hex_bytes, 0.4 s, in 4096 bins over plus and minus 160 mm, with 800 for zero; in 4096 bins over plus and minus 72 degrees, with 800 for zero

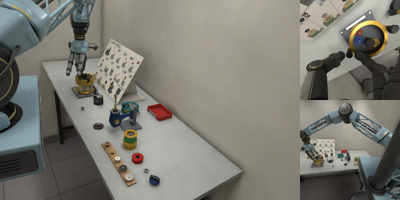R -366 476 1211, 0 100 0, -5 0 -100, 25, tips 0 -25 175, 30 124 157, 0 23 178, -30 122 159. Camera 603, 5 47 88, 99 -11 0

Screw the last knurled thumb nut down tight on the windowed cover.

8017FA804800800893E6980084380E8008008008007C2801800800800
